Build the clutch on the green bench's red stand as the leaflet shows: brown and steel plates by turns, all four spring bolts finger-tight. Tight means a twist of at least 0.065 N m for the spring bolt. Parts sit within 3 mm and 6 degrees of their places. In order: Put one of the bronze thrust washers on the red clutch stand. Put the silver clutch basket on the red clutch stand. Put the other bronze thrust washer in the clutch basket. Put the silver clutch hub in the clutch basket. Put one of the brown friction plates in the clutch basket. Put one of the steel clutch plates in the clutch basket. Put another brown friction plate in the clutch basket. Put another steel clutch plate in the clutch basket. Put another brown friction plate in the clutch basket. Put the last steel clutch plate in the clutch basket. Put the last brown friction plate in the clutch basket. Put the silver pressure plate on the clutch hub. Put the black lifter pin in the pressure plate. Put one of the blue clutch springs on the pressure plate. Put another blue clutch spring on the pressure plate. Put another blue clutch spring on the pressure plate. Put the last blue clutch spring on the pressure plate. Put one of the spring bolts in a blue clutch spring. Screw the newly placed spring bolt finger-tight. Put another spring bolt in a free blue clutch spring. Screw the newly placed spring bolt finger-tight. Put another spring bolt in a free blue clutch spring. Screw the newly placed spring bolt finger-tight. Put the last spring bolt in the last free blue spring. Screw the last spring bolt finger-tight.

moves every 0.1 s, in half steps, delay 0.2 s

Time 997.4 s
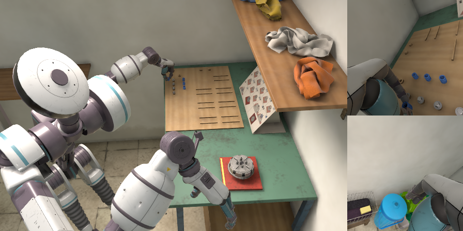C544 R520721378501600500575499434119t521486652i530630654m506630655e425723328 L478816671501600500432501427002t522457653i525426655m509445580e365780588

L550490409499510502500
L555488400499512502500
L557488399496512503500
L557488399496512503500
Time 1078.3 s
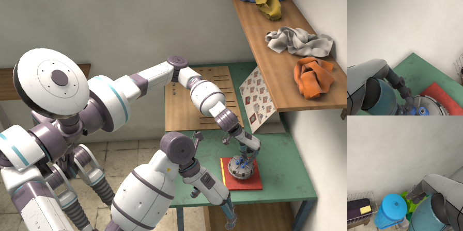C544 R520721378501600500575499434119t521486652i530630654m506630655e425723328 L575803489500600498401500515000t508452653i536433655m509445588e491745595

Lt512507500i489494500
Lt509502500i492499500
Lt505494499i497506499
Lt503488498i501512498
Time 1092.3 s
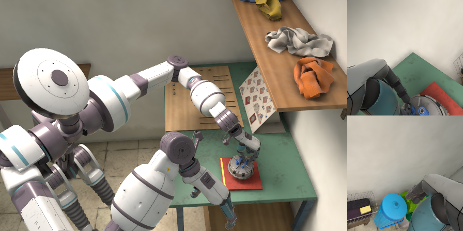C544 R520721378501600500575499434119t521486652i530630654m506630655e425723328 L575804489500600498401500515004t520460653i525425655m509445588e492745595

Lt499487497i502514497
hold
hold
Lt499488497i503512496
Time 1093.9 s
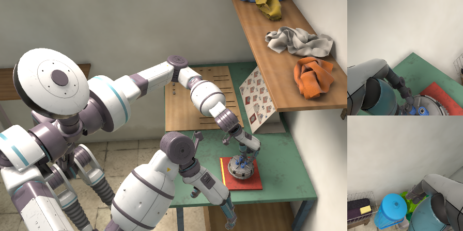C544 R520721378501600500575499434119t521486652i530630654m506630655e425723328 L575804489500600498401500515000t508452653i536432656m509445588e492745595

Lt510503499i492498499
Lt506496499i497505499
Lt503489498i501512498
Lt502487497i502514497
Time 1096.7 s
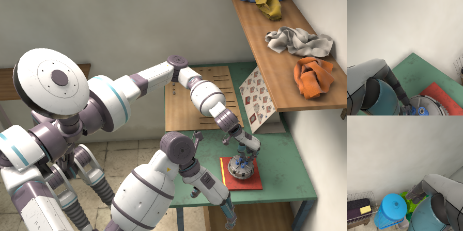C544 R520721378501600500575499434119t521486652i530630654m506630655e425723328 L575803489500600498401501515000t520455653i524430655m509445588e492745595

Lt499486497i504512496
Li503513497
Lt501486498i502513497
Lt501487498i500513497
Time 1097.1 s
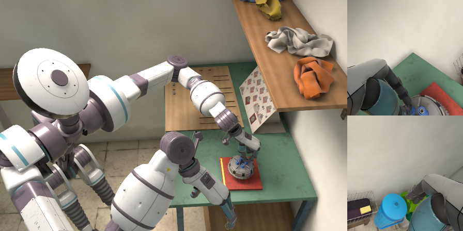C544 R520721378501600500575499434119t521486652i530630654m506630655e425723328 L575803489500600498401501515000t517453653i529431655m509445588e492745595

Lt496497499i503503499
Lt494500499i504501499
Lt495502499i505499499
Lt498504500i501496500
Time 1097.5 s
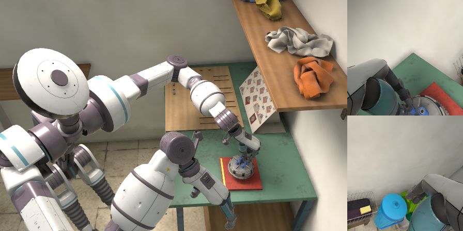C544 R520721378501600500575499434119t521486652i530630654m506630655e425723328 L575803489500600498401501515000t512450653i533434656m509445588e492745595

Lt504507500i496493500
Lt510508500i490492500
Lt512507500i489494500
Lt509502500i493500500
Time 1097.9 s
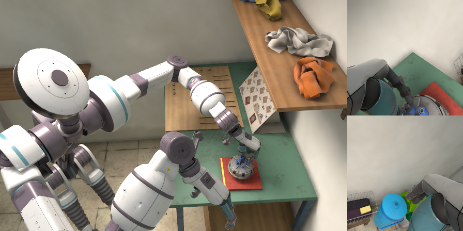C544 R520721378501600500575499434119t521486652i530630654m506630655e425723328 L575804489500600498401500515000t511455653i533429655m509445588e492745595

Lt505494499i497507499
Lt503488498i501513498
Lt502487497i502514497
Lt499488497
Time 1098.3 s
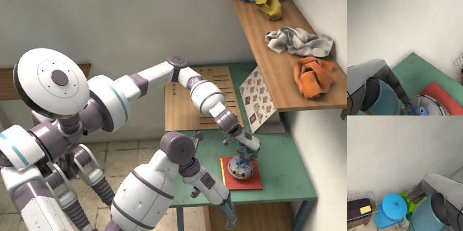C544 R520721378501600500575499434119t521486652i530630654m506630655e425723328 L575804489500600498401500515000t522457653i524428655m509445588e492745595

Li502512496
Lt498488497i503512496
Lt499487497i504512496
Lt499486497i504512496
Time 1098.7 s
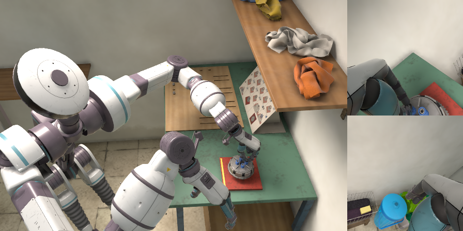C544 R520721378501600500575499434119t521486652i530630654m506630655e425723328 L575803489500600498401501515000t520455653i525430655m509445588e492745595

Li503512496
Lt500486498i502513497
hold
Lt502487498i500513496
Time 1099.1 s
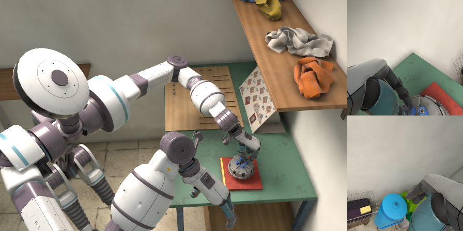C544 R520721378501600500575499434119t521486652i530630654m506630655e425723328 L575803489500600498401501515000t516453653i530431656m509445588e492745595

Lt495499499i503502499
Lt494501499i505499499
Lt496503500i504497500
Lt502506500i499494500
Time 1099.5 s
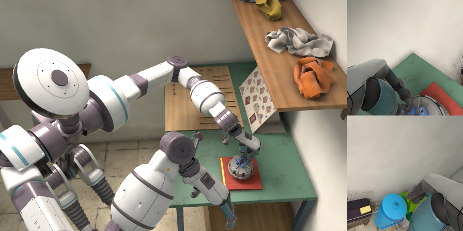C544 R520721378501600500575499434119t521486652i530630654m506630655e425723328 L575803489500600498401501515000t511450653i534434656m509445588e492745595

Lt508508500i493493500
L500500500t512508500i489494500
Lt510504500i490497500
Lt506497499i495503499
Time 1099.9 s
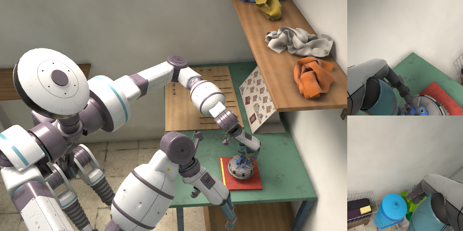C544 R520721378501600500575499434119t521486652i530630654m506630655e425723328 L575804489500600498401500515000t514456653i531428655m509445588e492745595

Lt503490498i499510498
Lt502487497i502514497
Lt499488497i502513497
hold
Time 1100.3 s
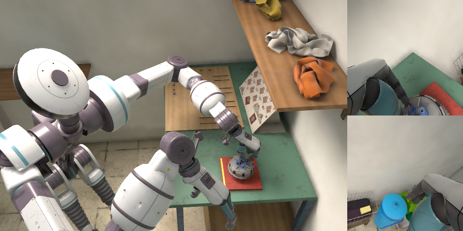C544 R520721378501600500575499434119t521486652i530630654m506630655e425723328 L575804489500600498401500515000t522456653i524429655m509445588e492745595

Lt499488497i503512496
Lt499488497
Lt499487497i504512496
Lt499486497
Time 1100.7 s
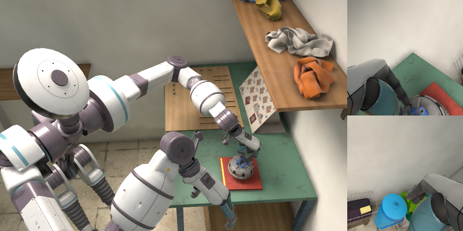C544 R520721378501600500575499434119t521486652i530630654m506630655e425723328 L575803489500600498401501515000t520455653i525430655m509445588e492745595

Li503513497
Lt500486498i502513497
hold
Lt496498500i503503499
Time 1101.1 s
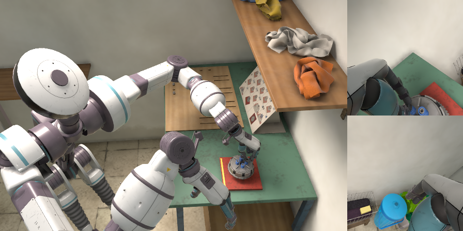C544 R520721378501600500575499434119t521486652i530630654m506630655e425723328 L575803489500600498401501515000t516452653i530431656m509445588e492745595

Lt495501499i505500499
Lt495502499i505499499
Lt499504500i501496500
Lt505507500i494493500
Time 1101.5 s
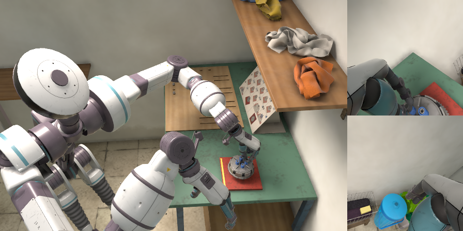C544 R520721378501600500575499434119t521486652i530630654m506630655e425723328 L575804489500600498401500515000t510451653i535434655m509445588e492745595

Lt511508500i489492500
Lt512506500i489495500
Lt508501500i493501500
Lt504493499i498508499
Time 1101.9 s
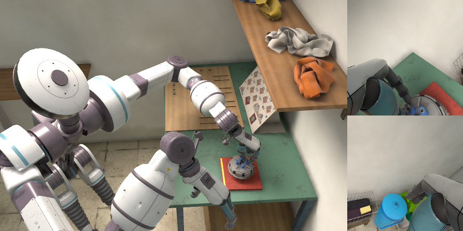C544 R520721378501600500575499434119t521486652i530630654m506630655e425723328 L575804489500600498401500515002t516458653i528426655m509445588e492745595

Lt502487497i501513497
Lt499487497i502514496
hold
L500502500
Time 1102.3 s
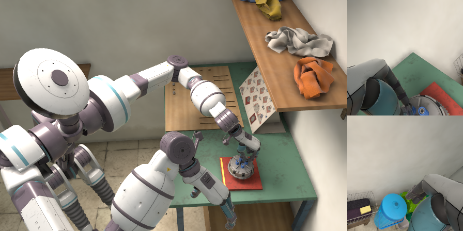C544 R520721378501600500575499434119t521486652i530630654m506630655e425723328 L575804489500600498401500515000t522456653i524429655m509445588e492745595

Lt499488497i503512497
Lt499487497i504512496
Lt499487497i505512496
Lt499486497i503513496
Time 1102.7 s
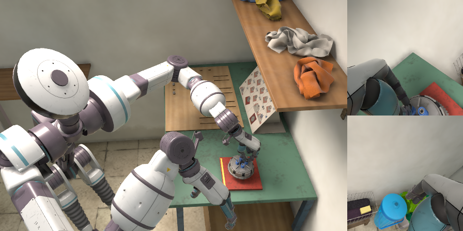C544 R520721378501600500575499434119t521486652i530630654m506630655e425723328 L575804489500600498401501515000t519455653i525430655m509445588e492745595

Lt500486498i502513497
hold
Lt497497500i503503500
Lt495499499i504501499
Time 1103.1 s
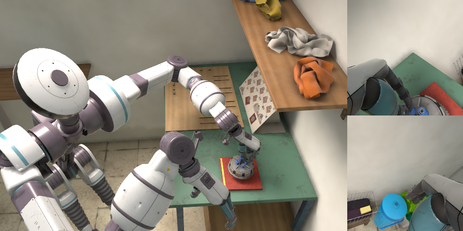C544 R520721378501600500575499434119t521486652i530630654m506630655e425723328 L575803489500600498401501515000t514452654i531433656m509445588e492745595

Lt494501499i505499499
Lt497503499i502497499
Lt503507500i497494500
Lt509508500i491492500
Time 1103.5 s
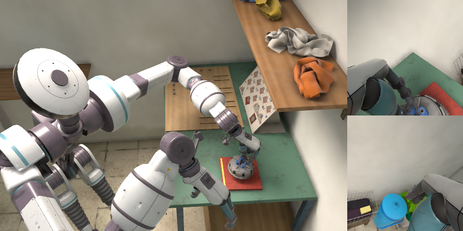C544 R520721378501600500575499434119t521486652i530630654m506630655e425723328 L575804489500600498401500515000t508451653i536434655m509445588e492745595

Lt512507500i489494500
Lt510503500i492498500
Lt506496499i497505499
Lt503489498i500511498
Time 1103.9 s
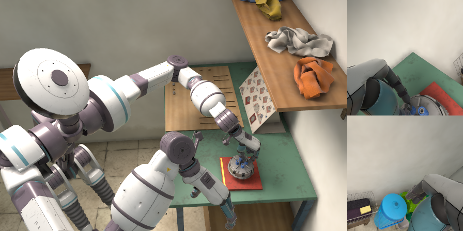C544 R520721378501600500575499434119t521486652i530630654m506630655e425723328 L575804489500600498401500515003t518459653i526425655m509445588e492745595

Lt502486497i502514497
Lt499488497
Li502512497
Lt499488497
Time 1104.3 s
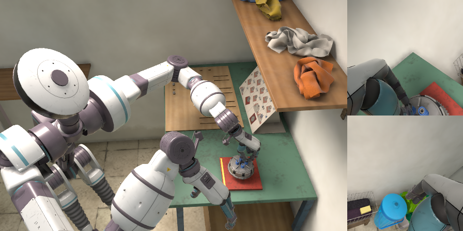C544 R520721378501600500575499434119t521486652i530630654m506630655e425723328 L575804489500600498401501515000t522456653i524429655m509445588e492745595

Lt499488497i502512496
Lt499487497i503512496
Li504512496
Lt500487497
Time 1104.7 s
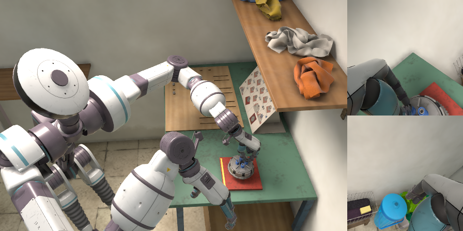C544 R520721378501600500575499434119t521486652i530630654m506630655e425723328 L575804488500600498401501515000t518455653i525431655m509445588e492745595

Lt501487497i502512496
hold
Lt497500500i503500500
Lt495503500i504498500
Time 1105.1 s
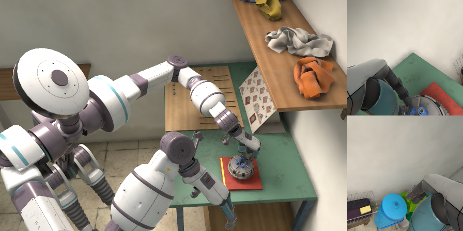C544 R520721378501600500575499434119t521486652i530630654m506630655e425723328 L575804489500600498401501515000t515453653i530432655m509445588e492745595

Li504497500
Lt500504500i500496500
L500502500t506505500i495495500
Lt509505500i491496500
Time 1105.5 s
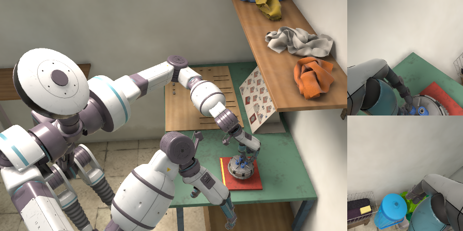C544 R520721378501600500575499434119t521486652i530630654m506630655e425723328 L575804489500600498401500515000t511455653i534430655m509445588e492745595

Lt509503500i492498500
Lt506499500i496503499
Lt503492498i499509498
Lt502487497i502514497
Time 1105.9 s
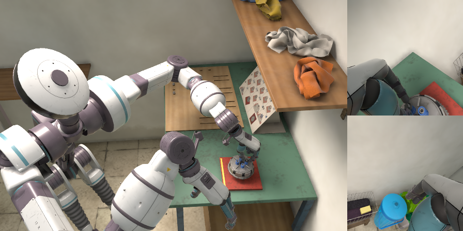C544 R520721378501600500575499434119t521486652i530630654m506630655e425723328 L575804489500600498401500515003t521459653i525425655m509445588e492745595

Lt499487497i502514497
hold
hold
hold
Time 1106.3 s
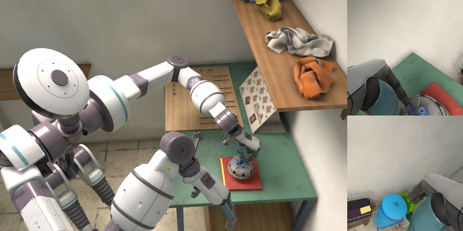C544 R520721378501600500575499434119t521486652i530630654m506630655e425723328 L575804489500600498401501515000t521456653i524429655m509445588e492745595

Lt500488497
Li503512496
Lt500488497
hold
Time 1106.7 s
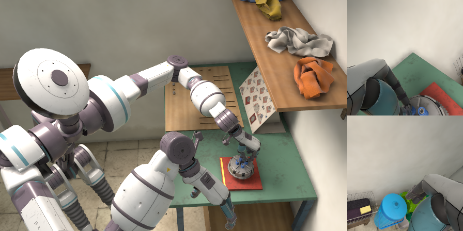C544 R520721378501600500575499434119t521486652i530630654m506630655e425723328 L575804489500600498401501515000t520456653i524430656m509445588e492745595

Lt501488497
Lt500501500i500499500
Lt500503500i502497500
Lt499505500i502495500
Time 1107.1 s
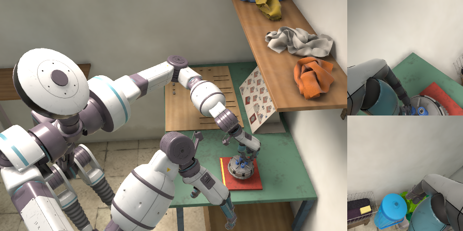C544 R520721378501600500575499434119t521486652i530630654m506630655e425723328 L575804488500600498401501515000t518455653i526430655m509445588e492745595

Lt500504500i501496500
Lt502503500i498497500
Lt503502500i496499500
Lt504502500
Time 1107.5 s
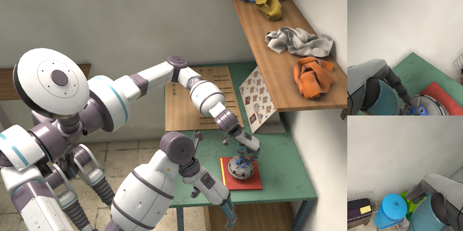C544 R520721378501600500575499434119t521486652i530630654m506630655e425723328 L575804489500600498401500515002t518458653i528426655m509445588e492745595

Lt503499500i498502500
Lt502493499i500507499
Lt502487498i502513498
Lt501487497i502514497
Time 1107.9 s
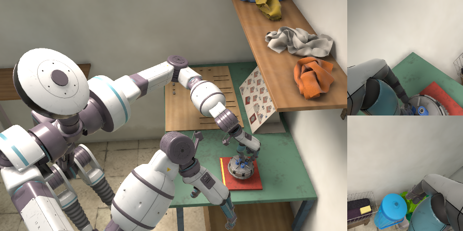C544 R520721378501600500575499434119t521486652i530630654m506630655e425723328 L575804489500600498401500515004t522459653i524426655m509445588e492745595

Lt499488497
Li502512496
Lt499489497
hold
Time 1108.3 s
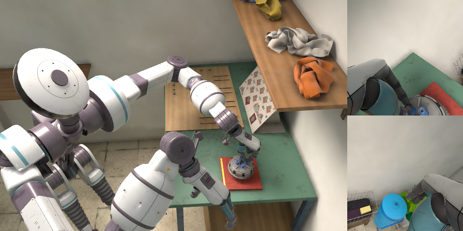C544 R520721378501600500575499434119t521486652i530630654m506630655e425723328 L575804489500600498401501515000t521455653i524430656m509445588e492745595

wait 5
Lt502493498i501506498
Lt501501499i500499499
Lt501505500i500495500
hold
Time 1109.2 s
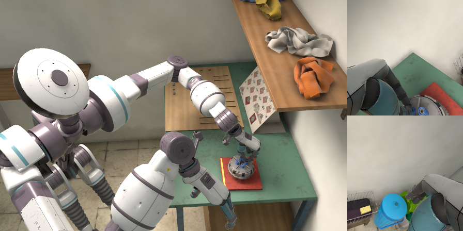C544 R520721378501600500575499434119t521486652i530630654m506630655e425723328 L575804489500600498401501515000t521455653i525430655m509445588e492745595

Lt500503500
Lt499501500
hold
Lt501500500
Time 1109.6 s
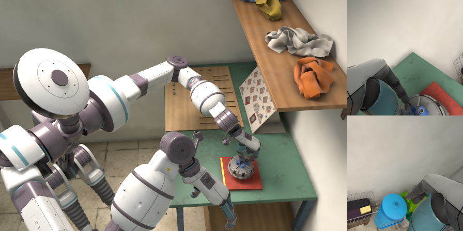C544 R520721378501600500575499434119t521486652i530630654m506630655e425723328 L575804489500600498401500515005t521460653i525425655m509445588e492745595

Lt501500500i499499499m500501503
Lm500501505
hold
Lt500497500i500504500
Lt500496500i500503500
Lt500496500i501504500
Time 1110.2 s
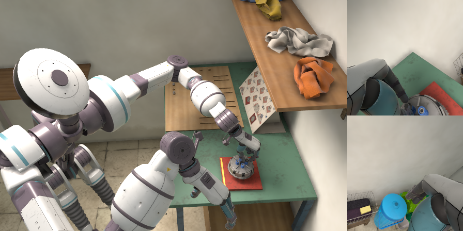C544 R520721378501600500575499434119t521486652i530630654m506630655e425723328 L575804489500600498401500515005t522460653i524424655m509446593e492745595

Lt500501500i500499500
Lt500498499i500503499m500500499
Lt500495498i500505498m500500496
hold
Lm500500496
Lm500500496
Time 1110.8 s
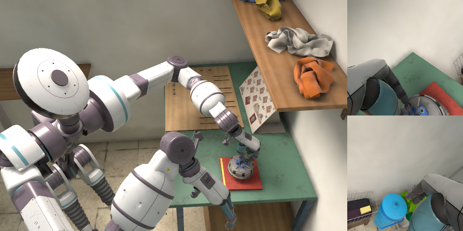C544 R520721378501600500575499434119t521486652i530630654m506630655e425723328 L575804489500600498401500515000t522457653i524428654m509446592e492745595

Lm500500496
Lm500500497
hold
hold
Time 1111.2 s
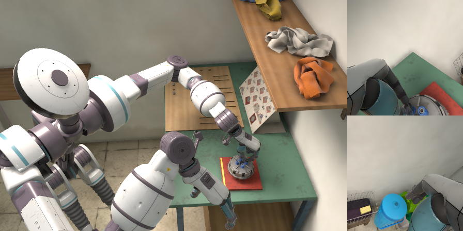C544 R520721378501600500575499434119t521486652i530630654m506630655e425723328 L575804489500600498401500515000t521456652i524428654m509445586e492745595

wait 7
Lt501496498i501504498m500500502
Lt500504500i501496500m500500503
Li500495500m500500504
Lt500504501m500500503
Li499498500m500499503
Lt501501500m500499503
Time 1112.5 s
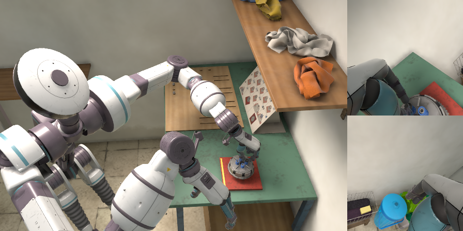C544 R520721378501600500575499434119t521486652i530630654m506630655e425723328 L575804489500600498401500515002t521459652i525426654m509446588e492745595

Lt501499499i499501500
Lt501495499i500505500m500500502
Lt501490498i501510498
Lt501487497i502513497
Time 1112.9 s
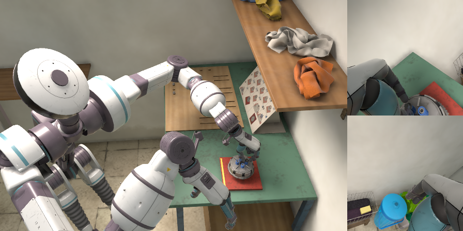C544 R520721378501600500575499434119t521486652i530630654m506630655e425723328 L575804489500600498401500515005t522460652i524424654m509445591e492745595

Lt499489498i502511497m500500501
Lt498490497
Lt498489497i503510497
Li503511497
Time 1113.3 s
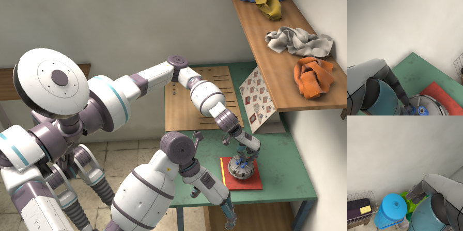C544 R520721378501600500575499434119t521486652i530630654m506630655e425723328 L575804489500600498401500515000t522455652i524429654m509445593e492745595

Lt498488497i504511496m500500501
Lt498487497i504512496
Lt498487498
Lt500487498i502512497
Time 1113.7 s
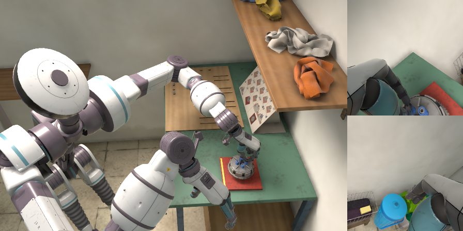C544 R520721378501600500575499434119t521486652i530630654m506630655e425723328 L575804489500600498401500515000t519454652i527430654m509445593e492745595

Li500512497
Lt496499500i503501500
Lt494502500i504498500
Li505497500
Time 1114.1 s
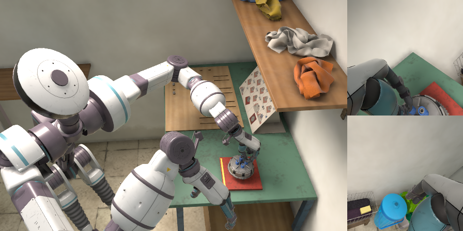C544 R520721378501600500575499434119t521486652i530630654m506630655e425723328 L575804489500600498401500515000t513450652i533434654m509445594e492745595

Lt499505500i500495500
Lt506508500i494493500
Lt512508500i489493500
Lt513506500i489495500
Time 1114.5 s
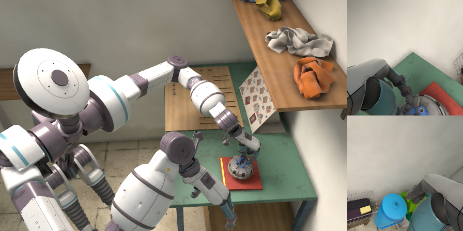C544 R520721378501600500575499434119t521486652i530630654m506630655e425723328 L575804489500600498401500515000t508452652i537431654m509445594e492745595

Lt508501500i493501500
Lt504493499i498507499
Lt502488497i501513497
Lt499488497i502513497
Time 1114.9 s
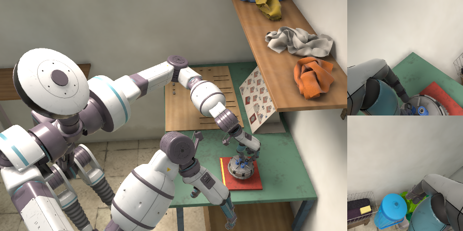C544 R520721378501600500575499434119t521486652i530630654m506630655e425723328 L575804489500600498401500515004t522460652i524425654m509445594e492745595

hold
Lt498489497i502510497
Lt498489497i503510496
Lt498488497i504510496
